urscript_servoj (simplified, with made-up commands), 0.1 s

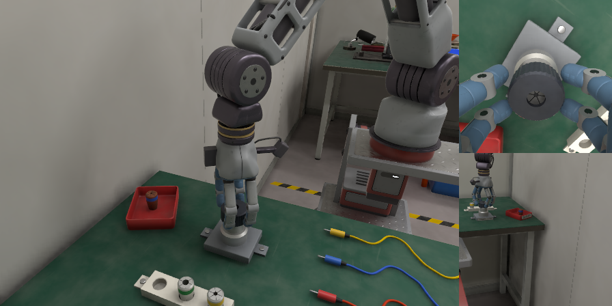R joints 34 35 103 0 43 -68, 767 -312 842, 0 0 -100, 83 56 0, 46, tips 19 -31 147, 18 31 146, -18 31 146, -18 -31 146. Torso joints 336. Base. Camera 1200 -150 1213, -82 -33 -48, -38 93 1
servoj([0.5955, 0.6043, 1.7935, 0.0005, 0.7470, -1.1913])
rq_move(162)
set_thumb([0.019, -0.031, 0.147])
set_index([0.018, 0.031, 0.146])
set_middle([-0.018, 0.031, 0.146])
set_ring([-0.018, -0.031, 0.146])
set_torso([0.336])
set_base([0.000, 0.000, 0.0000])

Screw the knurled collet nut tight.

servoj([0.5949, 0.6033, 1.7932, -0.0019, 0.7482, -1.6638])
set_thumb([0.018, -0.031, 0.146])
set_index([0.018, 0.032, 0.146])
set_middle([-0.018, 0.032, 0.146])
